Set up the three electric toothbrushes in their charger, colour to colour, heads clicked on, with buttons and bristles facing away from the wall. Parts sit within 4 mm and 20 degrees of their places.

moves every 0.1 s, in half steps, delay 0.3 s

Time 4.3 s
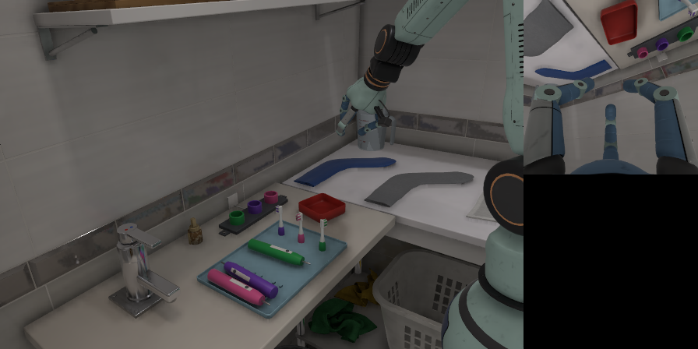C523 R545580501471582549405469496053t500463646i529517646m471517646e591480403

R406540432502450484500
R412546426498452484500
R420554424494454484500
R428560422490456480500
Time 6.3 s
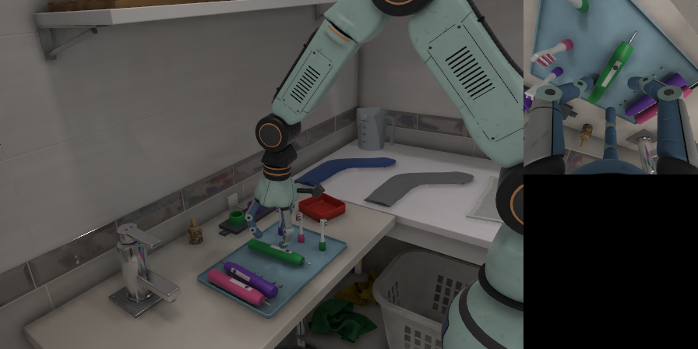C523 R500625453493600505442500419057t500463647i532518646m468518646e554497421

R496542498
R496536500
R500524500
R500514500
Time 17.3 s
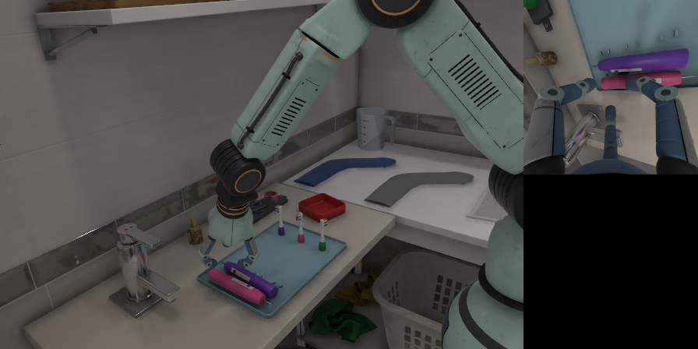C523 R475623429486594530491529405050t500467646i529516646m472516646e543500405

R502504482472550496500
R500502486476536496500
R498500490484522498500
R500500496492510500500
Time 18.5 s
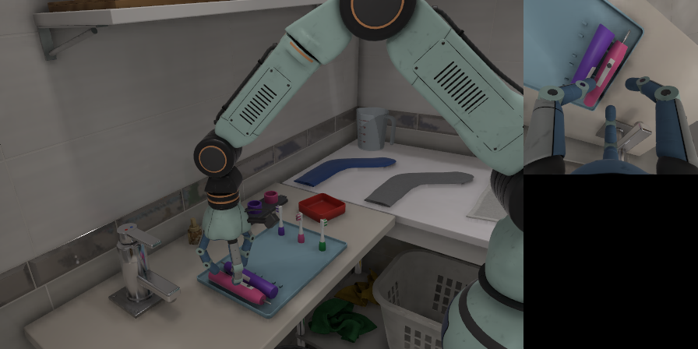C523 R477625422500600500435500424050t500467646i529516646m472516646e540505410

R500524502
R502516502
R502514502
R502516504
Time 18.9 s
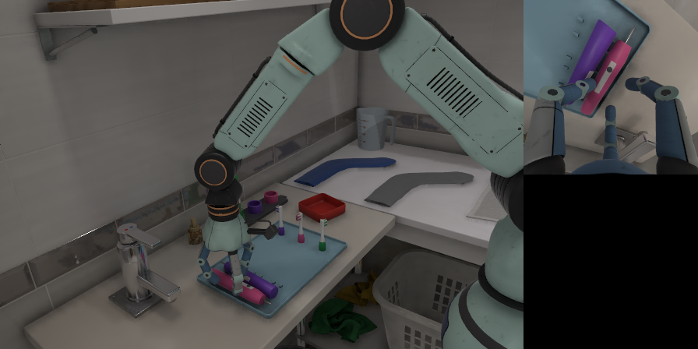C523 R476633423500600500435500424050t500467646i529516646m472516646e536508411

R504514504
R504510502
hold
hold
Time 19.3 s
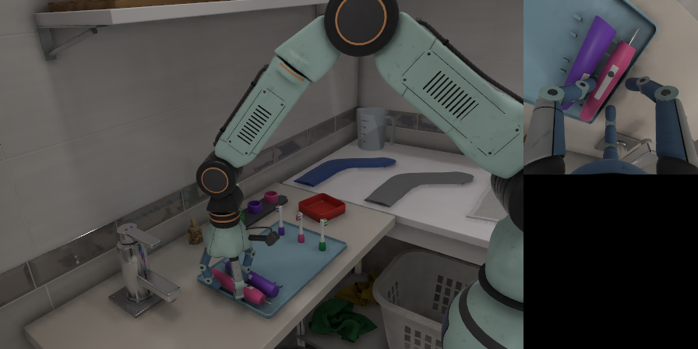C523 R477636423500600500435500424050t500467646i529516646m472516646e535510411

Rt500505500i495498500m504498500
Rt500502500i499500500m501500500
Rt500505499i493496498m507496498
Rt500510497i487493495m513493495
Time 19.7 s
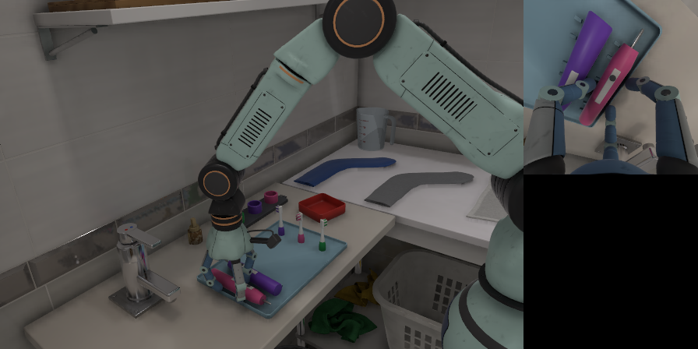C523 R477637423500600500435500424048t500468646i528516646m472516646e535510411

Rt500513496i484491494m516491494
hold
Rt500511496i491493496m509493496
R500496502t500512496i493493497m507493497
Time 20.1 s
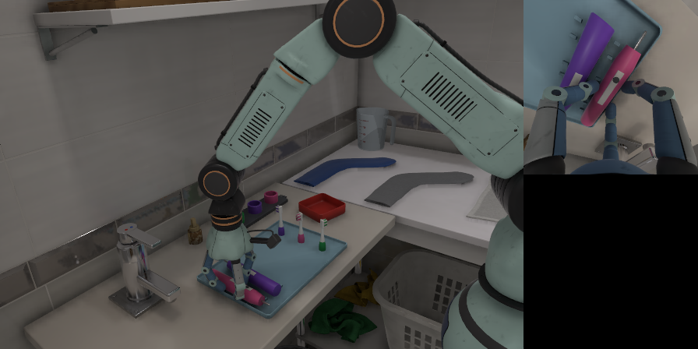C523 R477637423500600500435500424029t500474645i517512643m483512643e535510411

R500490502
R500478500
R500464500
R500454500
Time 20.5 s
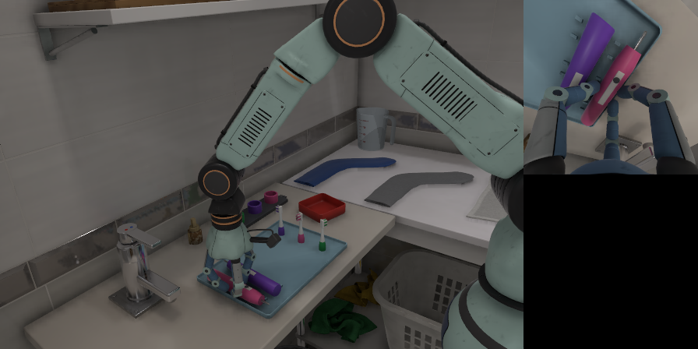C523 R477636424500600500435500424023t500474645i512512643m488512643e535509411

R500450500
R500460498
R500474498
R500486500
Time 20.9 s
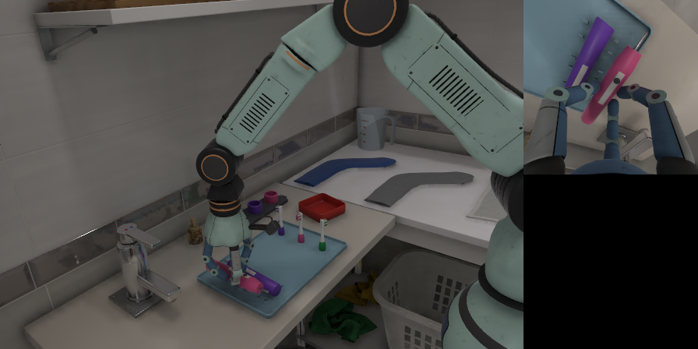C523 R477626424500600500435500424023t500474646i512512643m488512643e540505410

hold
hold
hold
R502498510498506500500
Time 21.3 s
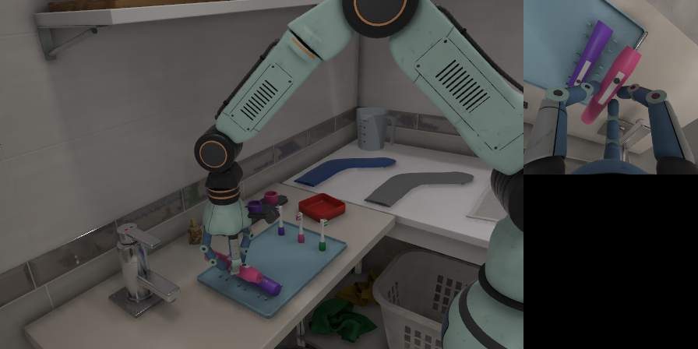C523 R477623424500600500435500424023t500474646i512512643m488512643e542503410

R504496524494516500500
R508492544486530500500
R510490562480544502500
R514486578474554504500
R518484588470562506500
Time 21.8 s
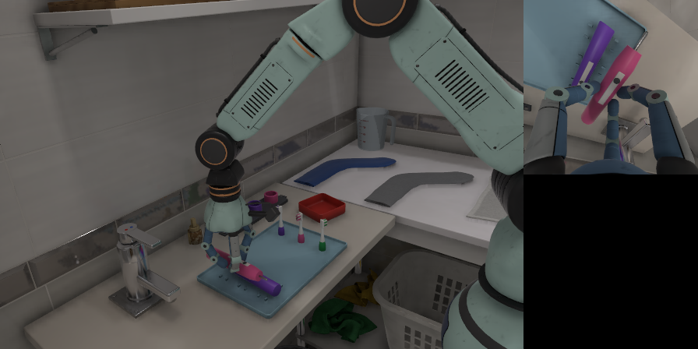C523 R478622427500600496428497430023t500474646i512512643m488512643e542503413

R518484592468564508500
R518486592466564508500
R518486594466564510500
R520486596464564512500
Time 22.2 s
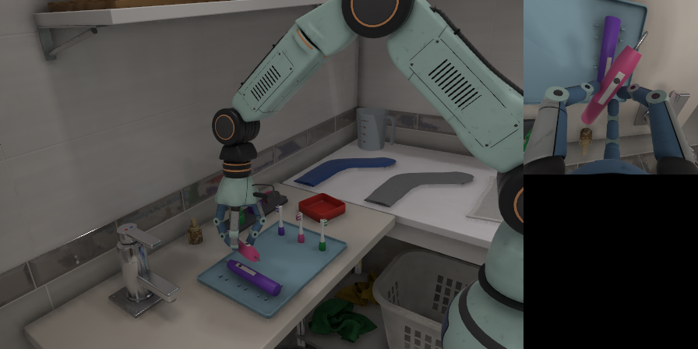C523 R481619444490597478407483469023t500474646i512512643m488512643e547505426

R522486594464560516500
R522488592464558518500
R522488592462558522500
R524488596460558524500
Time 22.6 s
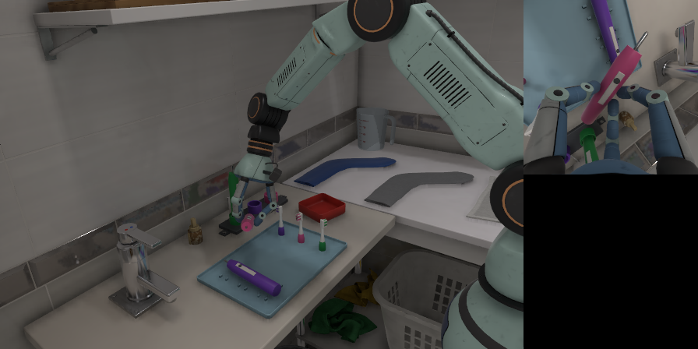C523 R485616464467587462406474522023t500474646i512512643m488512643e554508440

R524488596462556526500
R526490598460556530500
R526492596462552534500
R526494596464552538500
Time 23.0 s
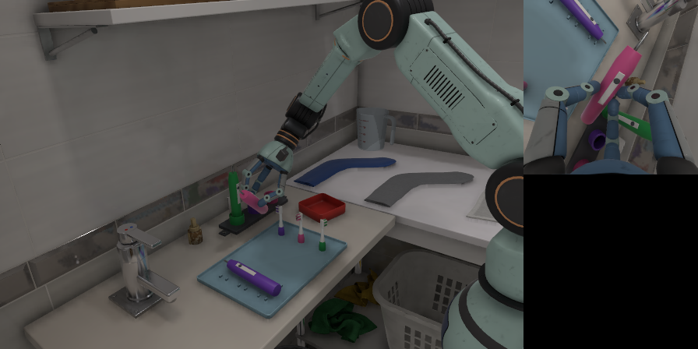C523 R489613485437567461431473567023t500474646i512512643m488512643e562515453

R528498594466552542500
R528502590468550542500
R528506582474544540500
R526510570480538534500
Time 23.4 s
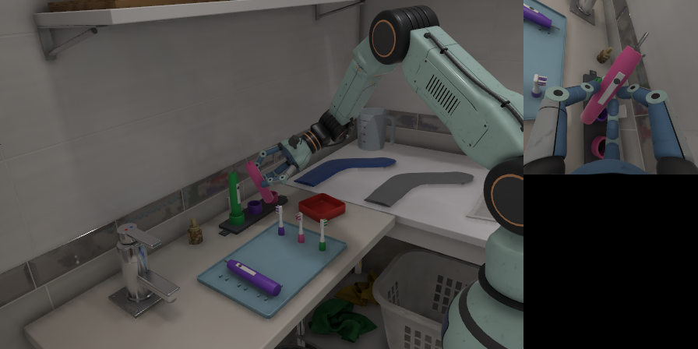C523 R494610507410537477469483594023t500474646i512512643m488512643e570525465

R520510548488528526500
R514508528494518516500
R506506512498510508500
hold
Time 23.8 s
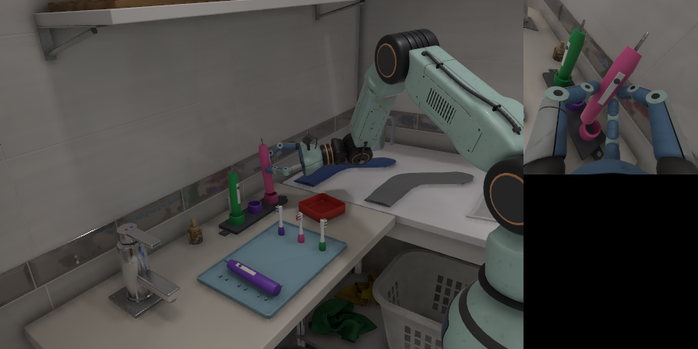C523 R501611525400509503503497600023t500474646i512512643m488512643e574536473

R498500498
hold
hold
hold
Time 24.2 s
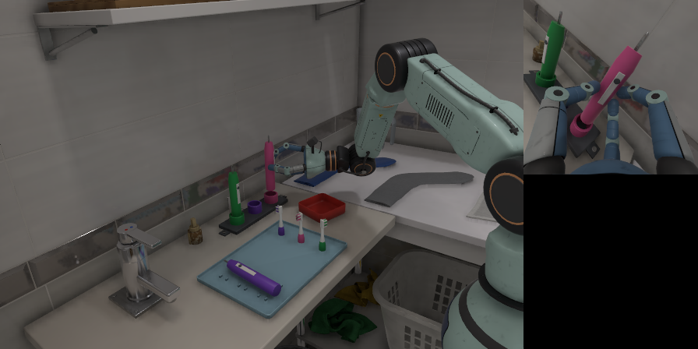C523 R502611527400503509509499600023t500474646i512512643m488512643e574537473

R498500498
hold
hold
hold
R500502500
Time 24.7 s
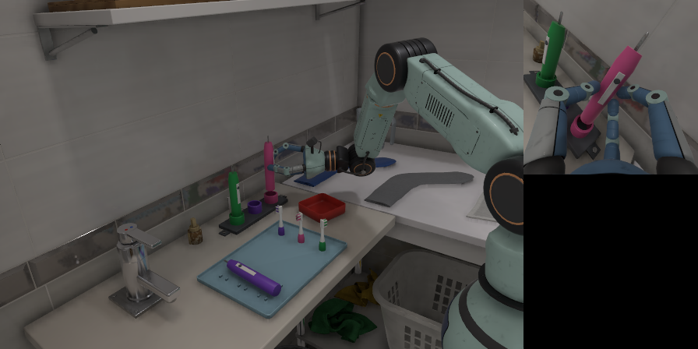C523 R502611527400503509509499600023t500474646i512512643m488512643e574537473

R500506500
R502514500500500498500
R502520500
R500524500
R500526500
R500526500
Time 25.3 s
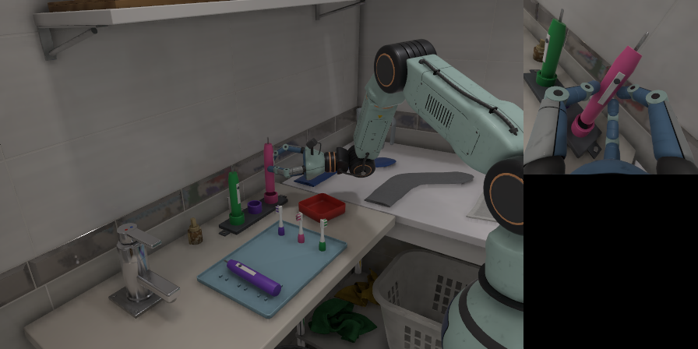C523 R502614527401504509509499600023t500474646i512512643m488512643e574539474

R500526500
R500516500
R500510500
hold
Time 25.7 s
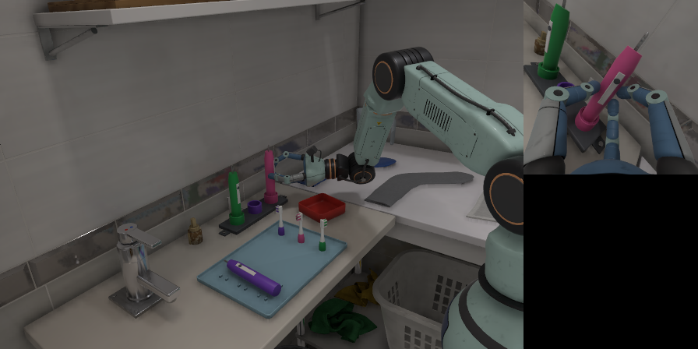C523 R502619527401504509509498600023t500474646i512512643m488512643e573544476

hold
Rt500509497i497494498m503495498
Rt500503499i499498499m501498499
Rt500499500i501501500m499501500
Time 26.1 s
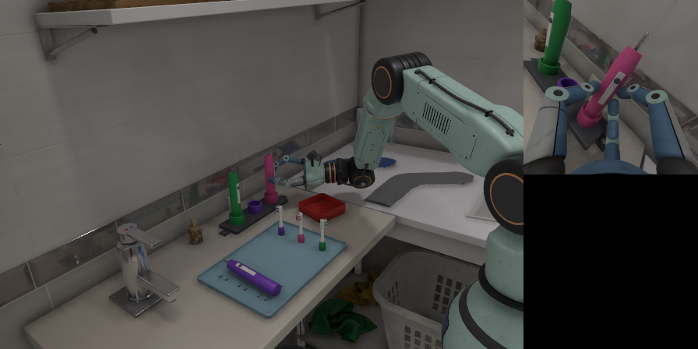C523 R502621527401504509509499600023t500474646i512512643m489512643e573545476

Rt500497500i503502500m497502500
Rt500495500i505502500m495503500
Rt500490500i515505502m486505502
Rt500494500i514504503m486504503
Rt500497501i511503503m488503503
Ri506501502m493501502
hold
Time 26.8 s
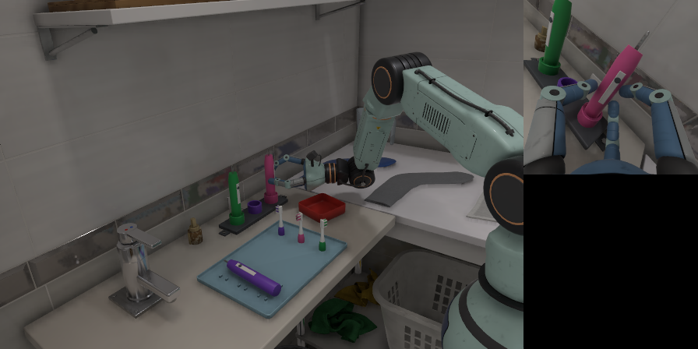C523 R502621527401504509509499600040t500466646i521515644m480515643e573545476

Rm498500501
Ri501500500
hold
R502500502i501500500m499500500
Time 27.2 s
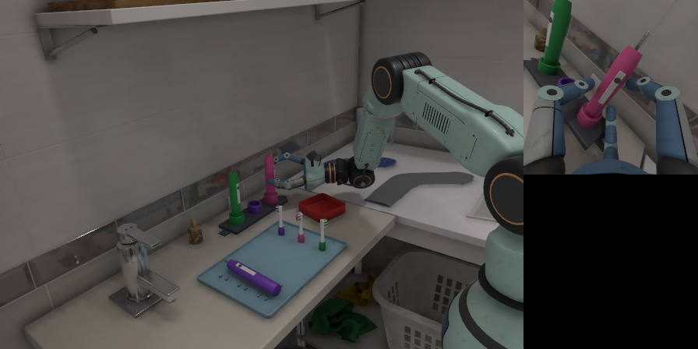C523 R502621527401504509509499600053t500465647i529517646m470517647e573545476

R510500504
R520500506
R534500508500500496500
R542498512496500492500
R538492510492498480500
R530490504488498466500t500498500i502501500m498501500
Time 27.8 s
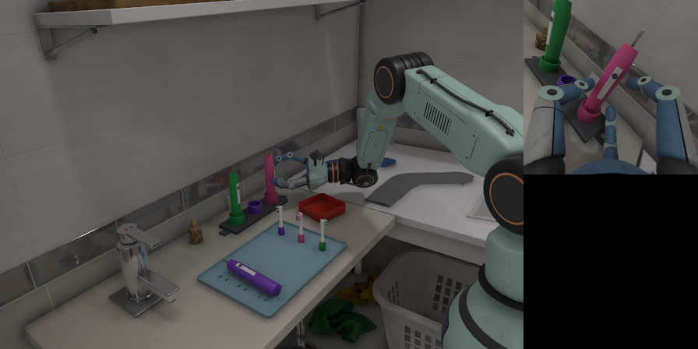C523 R506621528401505509509498600053t500465647i530517646m470517647e576544477

R516484496484500448500
R506480488484506436500
R502472480488516428500
R502468474494524428500
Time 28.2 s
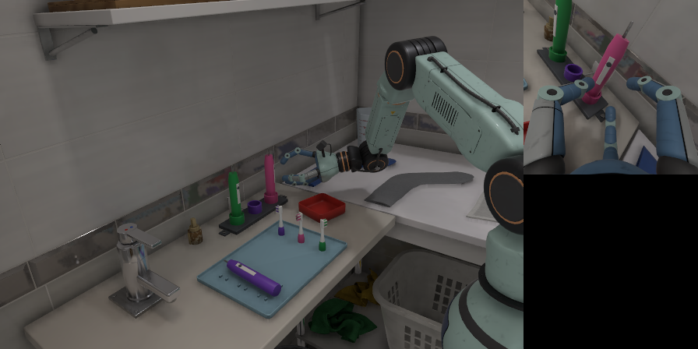C523 R513620529405530507509505599056t500464647i531518646m468518647e579532472

R500456468502532434500
R496450462508540444500
R486444450512546462500
R474446436510548482500
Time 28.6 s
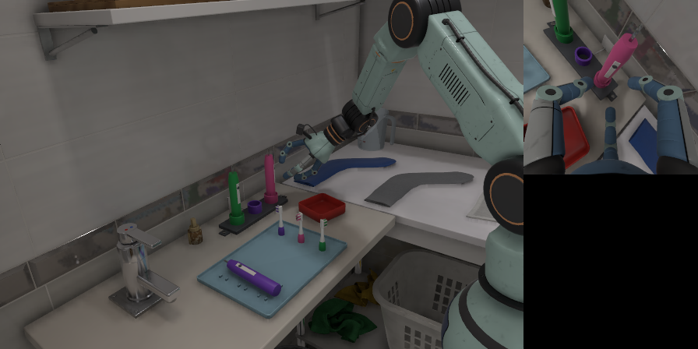C523 R514614524434572518528502596057t500463647i532518646m468518647e574508453

R462456420500548502500
R454466408490548516500
R454484400476542522500
R450498392466538526500
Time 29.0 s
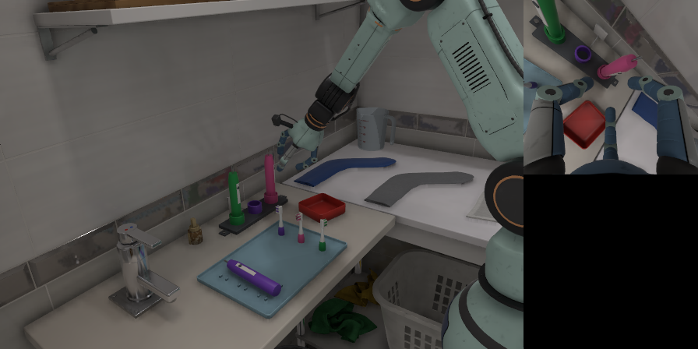C523 R509602511456580542560491580058t500463647i532518646m468518647e571493431

R452510394458532522500
R454518394452524516500
R456528390450516508500
R460534390452506500500
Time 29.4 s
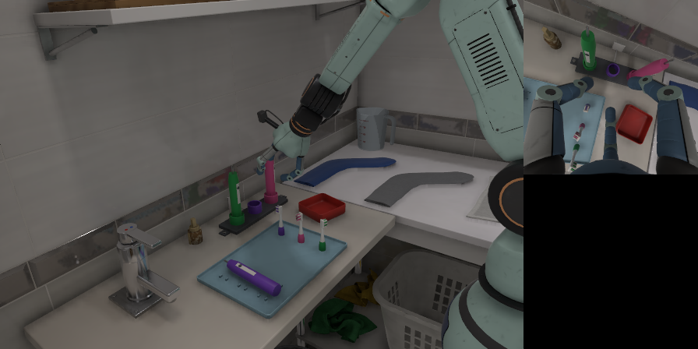C523 R498601489454581537579518558058t500463647i532518646m468518647e571489421

R466542390458494488500
R470550392466482476500
R478554394478472464500
R488558400490464456500
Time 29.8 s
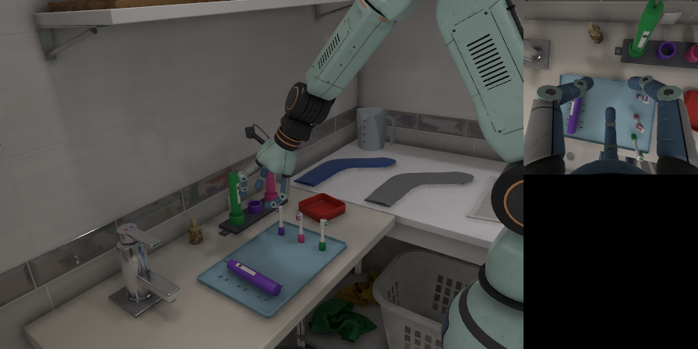C523 R489609463456589511582536544058t500463647i532518646m468518647e566491419

R494552422500464456500
R498542444508468460500
R500528466510476472500
R500516480510486482500
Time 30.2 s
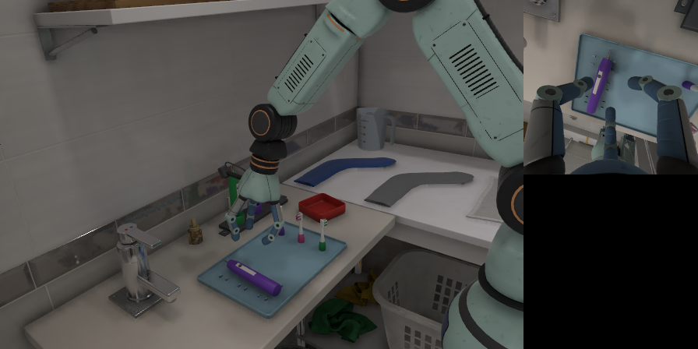C523 R487621442484599495578516561058t500463647i532518646m468518647e552497418

R500508492506494492500
hold
R500500500
hold
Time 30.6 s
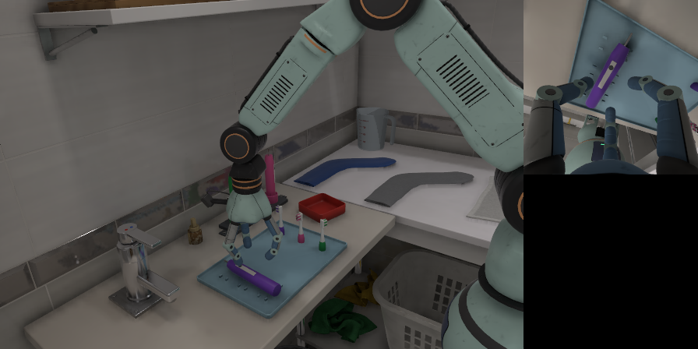C523 R487625437500600501571500571058t500463647i532518646m468518647e546501415

R500500500
R500508500
R502518500
R502530500
R502538500500498500500
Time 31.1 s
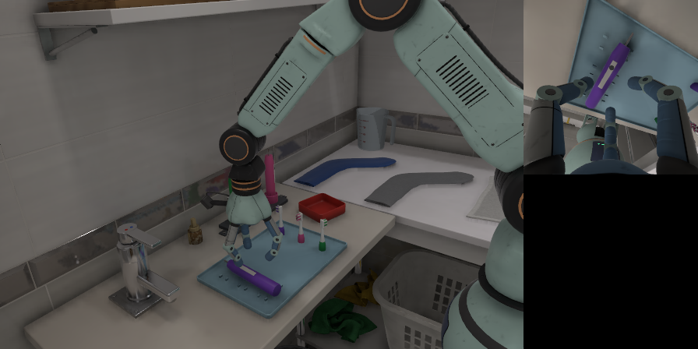C523 R487626437500600501571500571058t500463647i532518646m468518647e545502416

R502538500
R502532500500500500500
R502524498
R500512500
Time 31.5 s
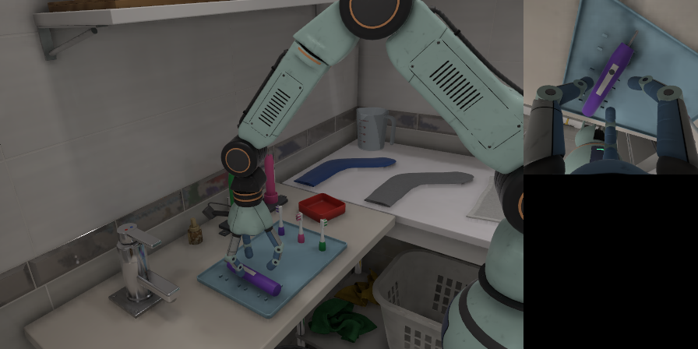C523 R487633437500600500570500571058t500463647i532518646m468518647e542505417

R500506500
hold
hold
Rt500506500i495497500m505497500
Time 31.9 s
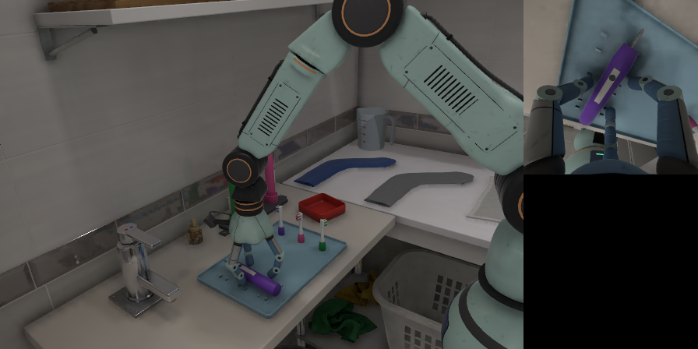C523 R487637437500600500570500571058t500463647i532518646m468518647e540507418

Rt500513500i490494500m510494500
Rt500513500i490494500m510494500
Rt500502500i496498500m505498500
Rt500502498i497499498m503499498
Rt500507496i492496496m508495496
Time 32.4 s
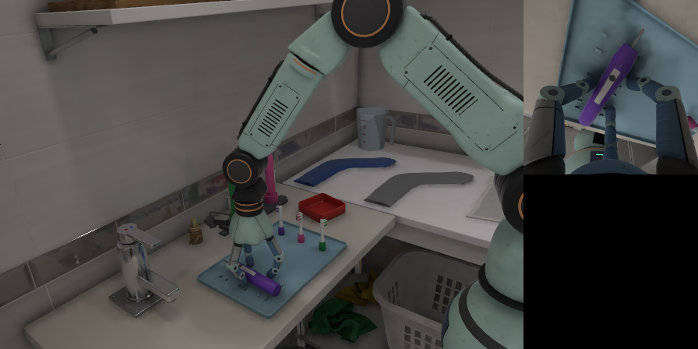C523 R487637436500600500570500571043t500471647i526515647m474515647e540507418

Rt500512494i487492493m513492493
R500494500t500511496i490493495
R500488500t500513496i492493497m509492496
R500476500i493493497m507493497
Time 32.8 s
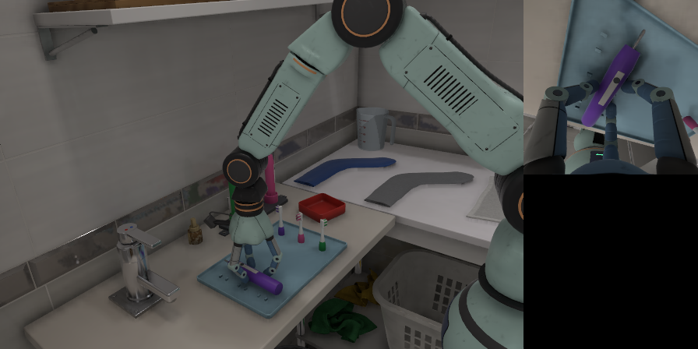C523 R487637436500600500570500571033t500473646i519512644m479513645e540507418

R500464500i493493497
R500454500t500513495
R502452500
R500460500
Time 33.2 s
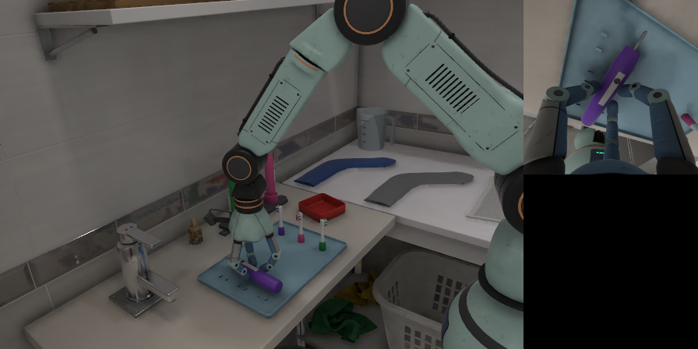C523 R487633437500600500570500571026t500474646i514512643m486512643e543504417

R500472500
R500486500
hold
hold
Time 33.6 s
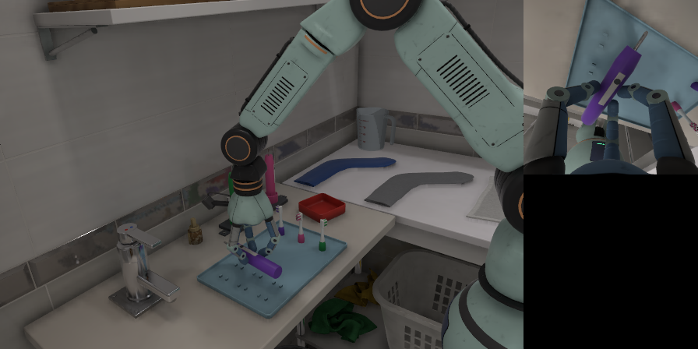C523 R488624437500600501570500571024t500474646i513512643m487512643e547500415

R502498506494502502500
R506494516488502504500
R512490530480504510500
R516486540474504516500
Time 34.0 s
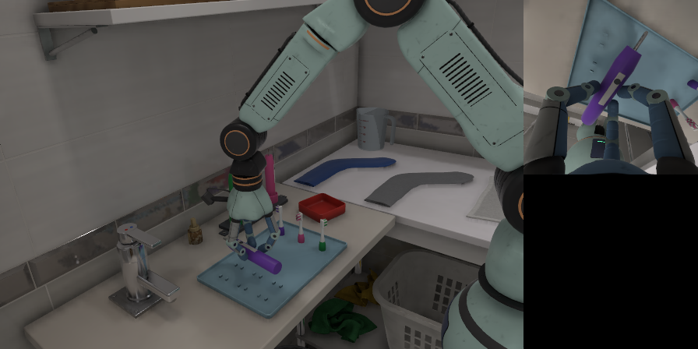C523 R488623437500600500570500571024t500474646i513512643m487512643e547500416

R518482552468504526500
R518478560466506534500
R514474566470506542500
R512474566476506548500
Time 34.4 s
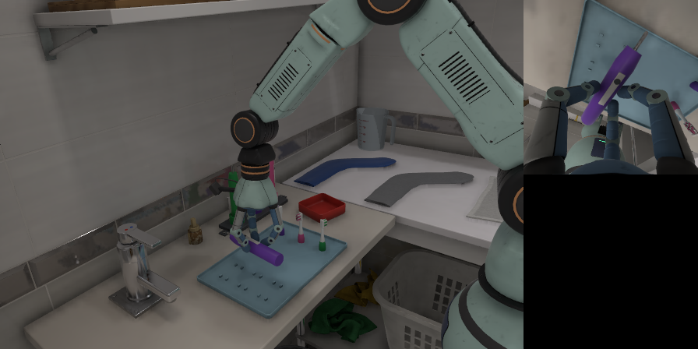C523 R490620443490598484571518567024t500474646i513512643m487512643e553499423

R510476568484506554500
R508476570492508558500
R506476572502510560500
R502478574510512560500
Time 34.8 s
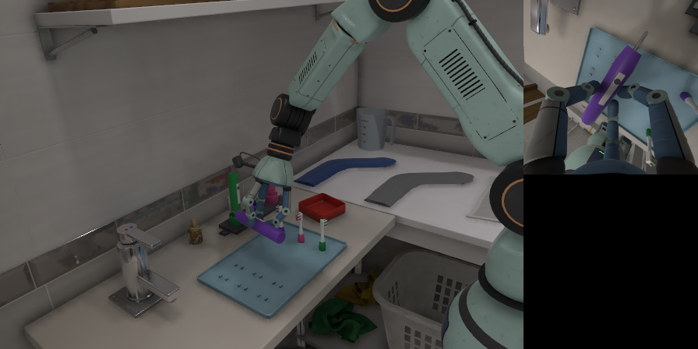C523 R493615457458584466562554557024t500474646i513512643m487512643e561500434

R500482576520514560500
R496484578530516558500
R496490582542520554500
R496496582550524546500
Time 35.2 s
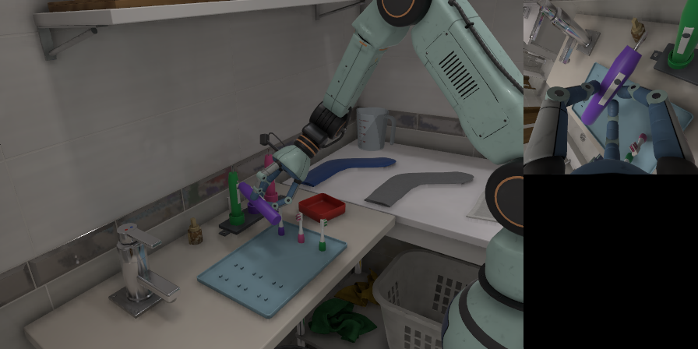C523 R493609473423559473537574556024t500474646i513512643m487512643e567504444

R494502576556524536500
R494508572564526528500
R492514566568528520500
R490516558566528512500
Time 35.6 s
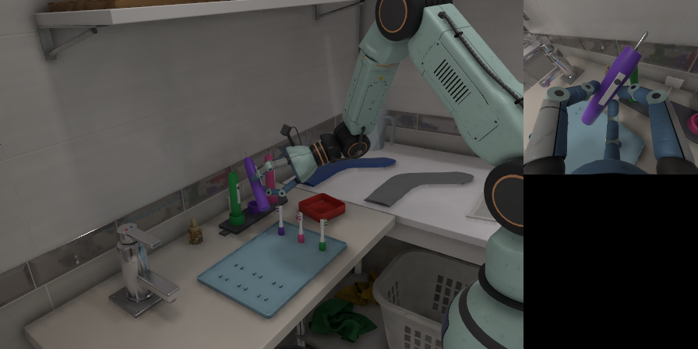C523 R492606492405530501521563575024t500474646i513512643m487512643e567512453

R492518546560526504500
R494516532550522500500
R494512522538516498500
R494508512524512498500
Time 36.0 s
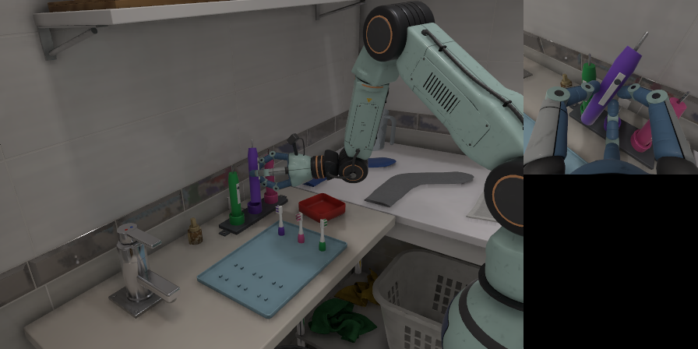C523 R491609507405511530532524592024t500474646i512512643m487512643e561522459

R498504504512506498500
hold
hold
R498502500
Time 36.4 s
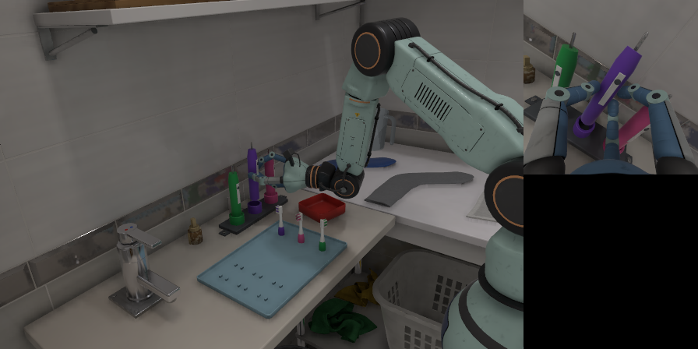C523 R490611512410503542543501591024t500474646i512512643m487512643e558526460

R496506500
R496512498
R498518498
R500526500500500498500
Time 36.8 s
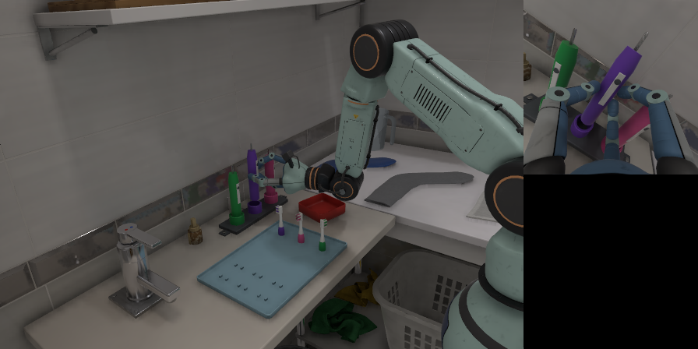C523 R490612512410504542542500591024t500474646i512512643m487512643e558527460

R500530500
R500526500
R500524500
R500516500
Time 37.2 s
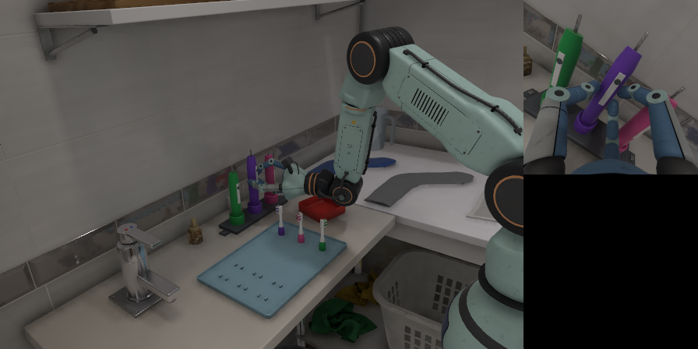C523 R490617512410504542542499591024t500474646i512512643m487512643e557531462

R500510500
R500504500
hold
hold
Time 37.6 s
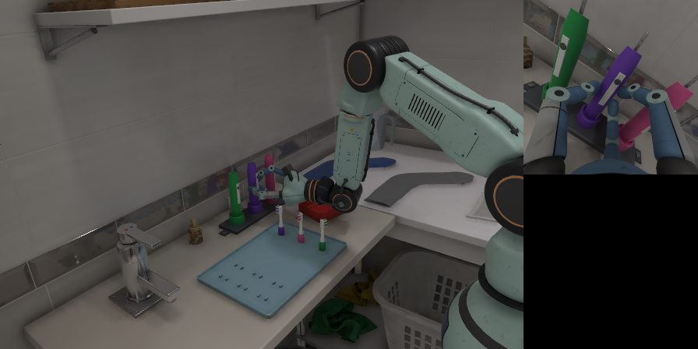C523 R490621512410504542542499591024t500474646i512512643m487512643e556534463

Rt500511496i497495498m503495498
Rt500503498i505499501m495499501
Rt500494500i514504503m486505503
Rt500491501i517506504m483506504
Rt500491501i517505503m483506504
Rt500495500i508503501m492503501
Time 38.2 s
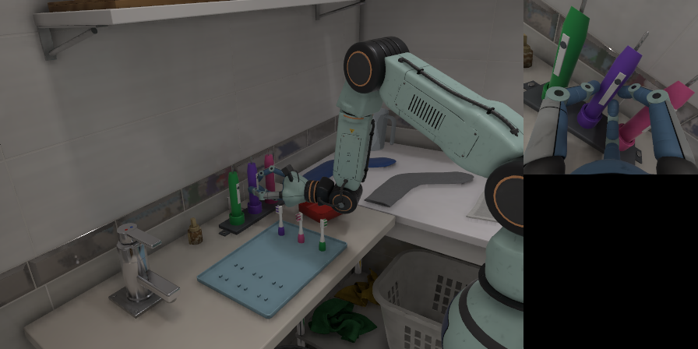C523 R490621512410504542542500591030t500473646i516513644m484513643e556535463

hold
hold
Rm500499500
hold
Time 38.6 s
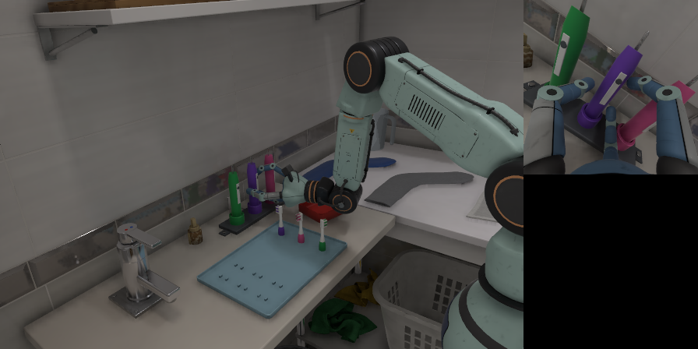C523 R490621512410505542542500591055t500465646i531518647m469518646e556535463

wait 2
R508496498
R518490496
R530480492502500496500
R540476490502500492500
